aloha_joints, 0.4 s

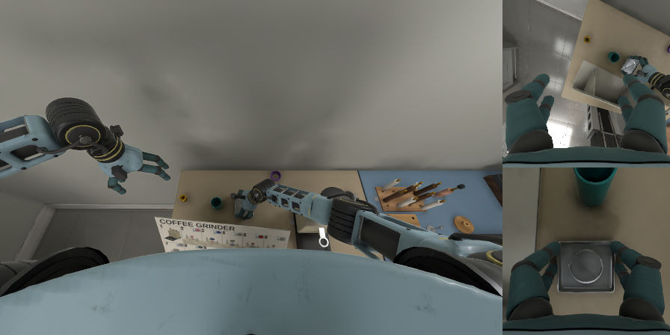R joints 29 4 -80 47 -118 36 -144, 358 47 765, 0 43 -91, 100 0 0, 69, tips 19 -44 132, 19 41 132, -19 52 131, -19 -53 131. L joints 95 87 -107 136 -98 81 -21, 333 298 1125, 0 0 -100, 34 -94 0, 102, tips 19 59 131, 19 -59 131, -19 -59 131, -19 59 131. Torso joints 910. Base. Head 0 62. Camera 117 2 1591, 47 0 -88, 0 -100 0
[1.657, 1.512, -1.860, 2.371, -1.717, 1.421, -0.358, 0.92, 0.019, 0.059, 0.131, 0.019, -0.059, 0.131, -0.019, -0.059, 0.131, -0.019, 0.059, 0.131, 0.504, 0.073, -1.390, 0.812, -2.064, 0.626, -2.507, 0.62, 0.019, -0.044, 0.132, 0.019, 0.041, 0.132, -0.019, 0.052, 0.131, -0.019, -0.053, 0.131, 0.910, 0.000, 0.000, 0.000, -0.001, 1.080]

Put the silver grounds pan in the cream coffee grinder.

[1.657, 1.511, -1.860, 2.371, -1.717, 1.421, -0.357, 0.91, 0.019, 0.059, 0.131, 0.019, -0.059, 0.131, -0.019, -0.059, 0.131, -0.019, 0.059, 0.131, 0.517, 0.143, -1.404, 0.962, -2.127, 0.673, -2.394, 0.61, 0.019, -0.044, 0.132, 0.019, 0.041, 0.132, -0.019, 0.040, 0.132, -0.019, -0.041, 0.132, 0.910, 0.000, 0.000, 0.000, -0.003, 1.080]
